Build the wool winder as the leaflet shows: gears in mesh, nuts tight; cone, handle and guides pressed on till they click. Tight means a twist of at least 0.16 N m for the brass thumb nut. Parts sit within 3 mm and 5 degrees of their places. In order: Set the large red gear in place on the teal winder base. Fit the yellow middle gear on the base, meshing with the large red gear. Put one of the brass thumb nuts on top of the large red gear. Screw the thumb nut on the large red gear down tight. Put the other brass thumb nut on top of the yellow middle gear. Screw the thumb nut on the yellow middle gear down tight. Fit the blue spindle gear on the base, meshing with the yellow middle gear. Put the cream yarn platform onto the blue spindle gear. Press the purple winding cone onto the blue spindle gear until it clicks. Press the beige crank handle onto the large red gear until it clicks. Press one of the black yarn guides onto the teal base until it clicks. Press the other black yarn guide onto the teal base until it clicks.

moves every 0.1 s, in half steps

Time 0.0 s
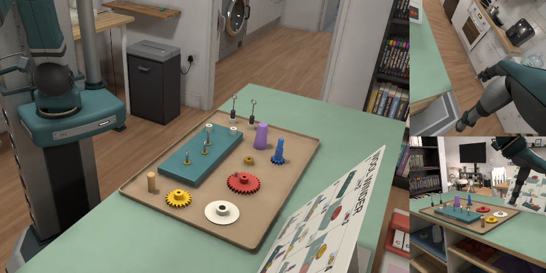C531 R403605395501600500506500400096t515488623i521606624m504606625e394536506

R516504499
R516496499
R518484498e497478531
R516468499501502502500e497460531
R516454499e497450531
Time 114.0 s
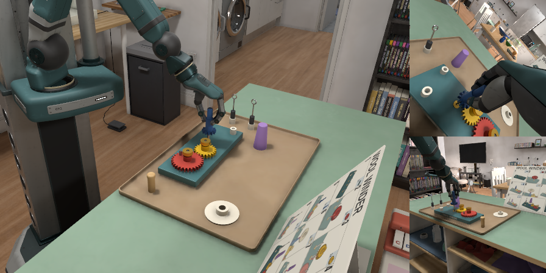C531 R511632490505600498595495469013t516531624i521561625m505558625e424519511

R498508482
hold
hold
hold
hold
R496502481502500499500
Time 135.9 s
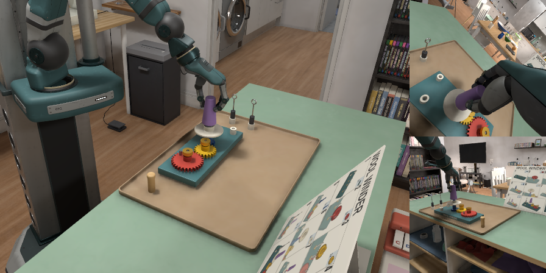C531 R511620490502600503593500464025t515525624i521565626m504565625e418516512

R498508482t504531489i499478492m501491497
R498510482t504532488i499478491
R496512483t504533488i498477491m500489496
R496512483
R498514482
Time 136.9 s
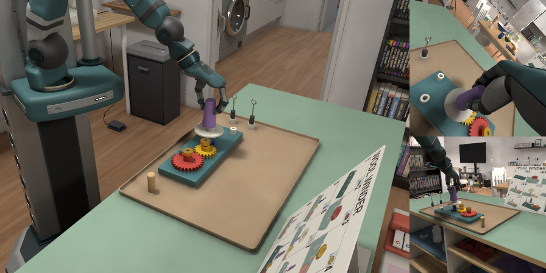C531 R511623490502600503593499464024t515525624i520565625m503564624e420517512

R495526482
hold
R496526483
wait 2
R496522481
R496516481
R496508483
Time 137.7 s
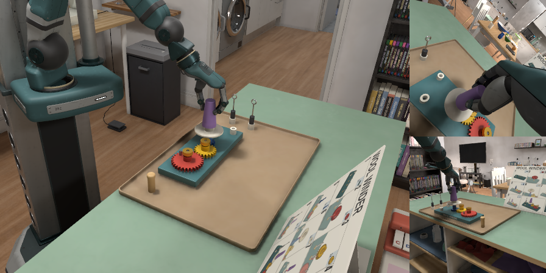C531 R511623490502600503593499464024t515525624i520565625m503564624e420517512

R496500483
R498496482
R498494482
hold
hold
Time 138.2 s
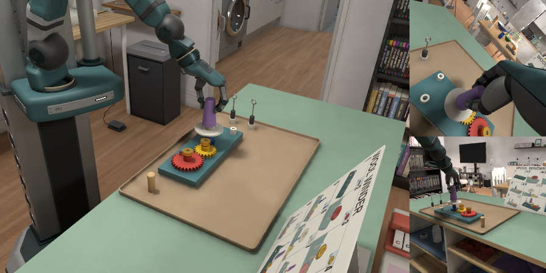C531 R511621490502600503593500464024t516525624i520565625m503564625e419517512

hold
R498504482
R498506482
R498508482
R496508481
hold
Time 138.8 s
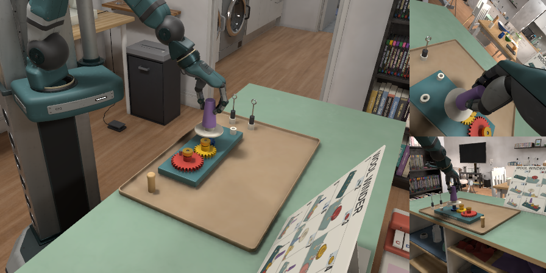C531 R511622490502600503593500464024t516525624i520565625m503564625e419517512

hold
hold
Rt501517495i500488496m501495498
Rt499500500i500499500m500499500
Rt500498500i500502500m500502500
Rt500497500i499504500m500504500
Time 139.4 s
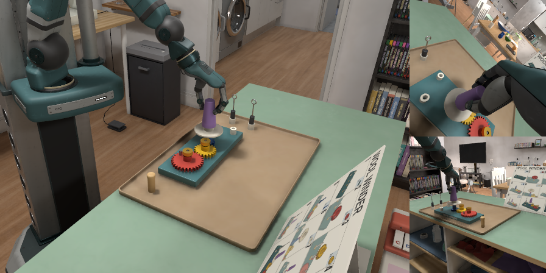C531 R511622490502600503593500464028t515523625i521566626m503565625e419517512

Rt500492500i500511500m500511500
Rt500491499i500512499m501512500
Rt500495500i501508500m501508501
Rt500499500i501502500m501503500
Rt500501500
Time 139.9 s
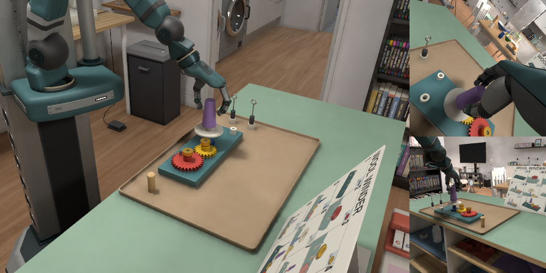C531 R511622490502600503593500464048t515515624i521578625m504578625e419517512

hold
Rt500501500
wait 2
R496488483
R495470482
R490452475502500499500
R483446461502504499500
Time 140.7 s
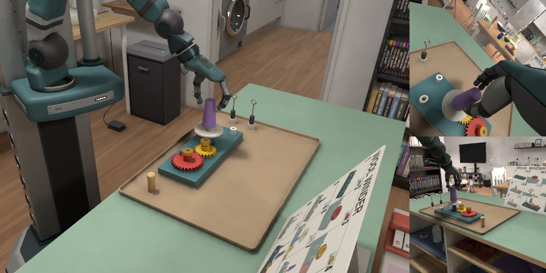C531 R510616489502600503593499463046t515516624i521577626m504578625e415516513

R468462442500510500500
R452486424501514502500
R443512410501518502500
R436532403498520501500
R435546402498518501500
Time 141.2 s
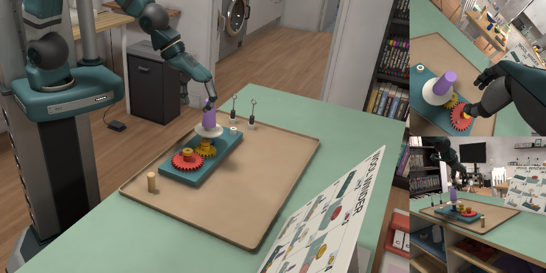C531 R499614474502600503587500451046t515516624i521577626m504578625e409514513

R434552404497518502500
R435556406497518502500
R437560408497518502500
R436564410498520501500
R439564415498520501500
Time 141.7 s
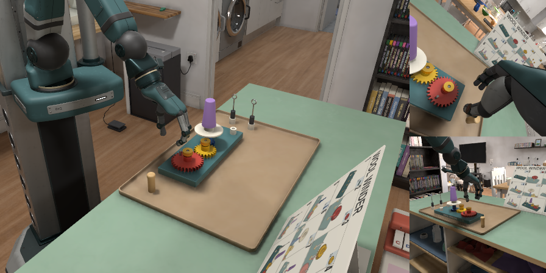C531 R485628454501600500578500437046t515516624i521577626m504578625e413516505

R445558424498518501500
R452550434498516501500
R465538449500512500500
R475526464500508500500
R484514477
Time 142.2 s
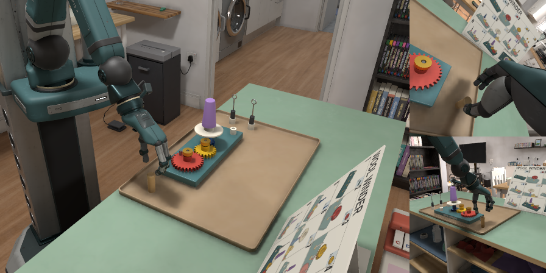C531 R475638441500600500569500428046t515516624i521577626m504578625e417519496

hold
R497504492500500500500
hold
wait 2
R499502498
R498502501
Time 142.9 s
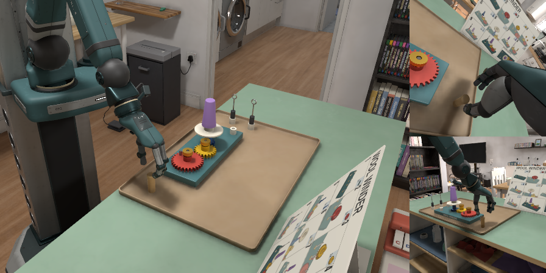C531 R474639441500600500569500427046t515516624i521577626m504578625e417519496

R499502503
hold
hold
R501506497t500501500i500499500m500499500
R501514497t500505500i500495500m500496500
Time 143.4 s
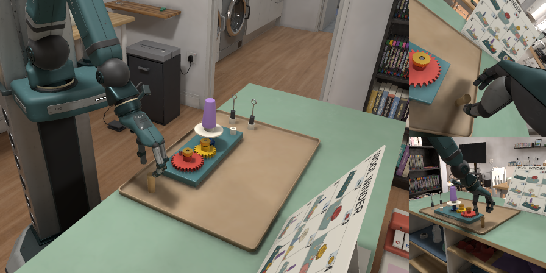C531 R474639442500600500569500427045t515517624i521577626m504577625e417519496

R501524497i500495500
R499534496t500504500i500495500m500496500
R499540496m500499500
R501534497t501511498i500493498m500497499
R501524497t500503499i500497499m500499500
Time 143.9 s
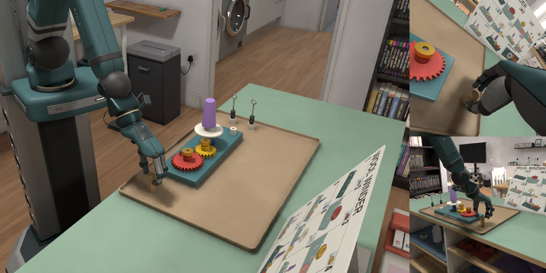C531 R474646442500600500569500427033t516523624i521570625m504573625e421522492

R499514496t500509498i500494499m500496500
Rt499496501i500504501m500499501
R499504496i500504501
hold
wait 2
Rt500505500i500495500m500495500
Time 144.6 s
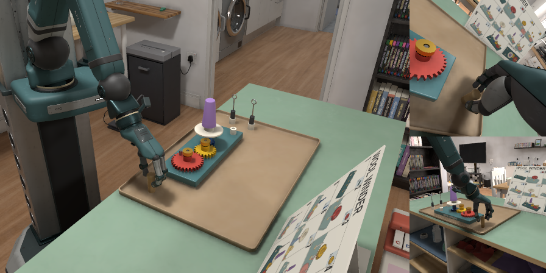C531 R474648442500600500569500427032t515523624i521571625m504571625e422523491

hold
Rt500505500i500495500m500495500
Rt500504500i500495500m500495500
Rt500504500i500495500m500495500
Rt500504500i500495500m500495500
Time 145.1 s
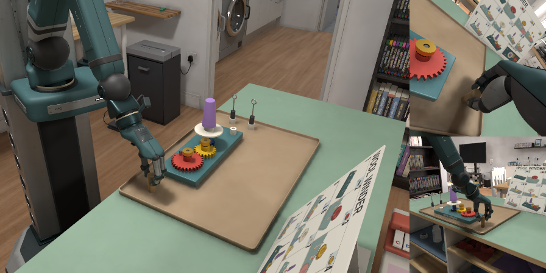C531 R474648442500600500569500427017t515530624i521563625m504563625e422523491

Rt500504500i500495500m500495500
Rt500499500i500499500m500494500
Rt500504499i500497499m500499499
Rt501512496i499494497m500498498
Rt501515496i499493498m500498498
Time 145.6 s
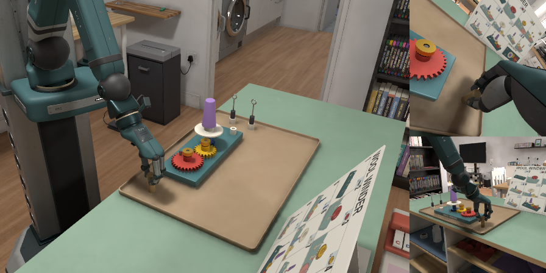C531 R474648442500600500569500427013t515531624i521560625m504559625e422523491

Ri499493498m500497498
R501496497i500492497m500496498
R501484497i500491497m500495498
R507468507501496502500
R518454522501492502500t502513496i499491497
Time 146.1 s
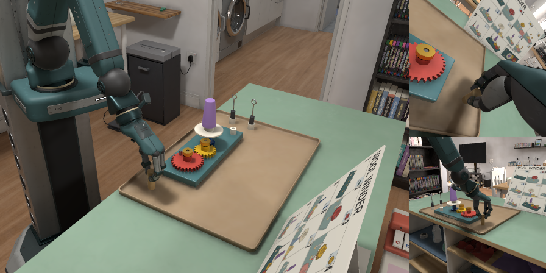C531 R474644443500600500569500428011t515533624i522560625m504559625e420521493

R528446541500486500500
R537444557500482500500t502514496
R543446565502480499500t502515495i499490496m501495498
R548454569502480499500t502516494i499488496
R545466566502480499500t502517494
